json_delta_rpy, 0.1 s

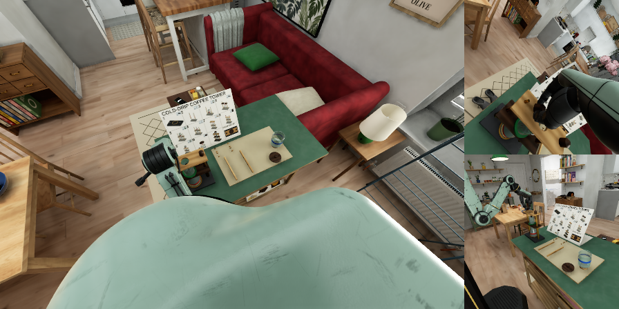R 521 -48 288, 0 -18 -98, 100 -4 0, 6, tips 19 37 148, 22 72 150, 8 54 76, -13 52 67. Camera 84 -40 953, 40 -30 -86, -60 -80 0

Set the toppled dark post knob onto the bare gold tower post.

{"arm": {"position": {"x": 0.2, "y": -0.8, "z": -0.5}, "rotation": {"roll": -3.9, "pitch": 0.1, "yaw": -0.3}, "grip": 0.00}}
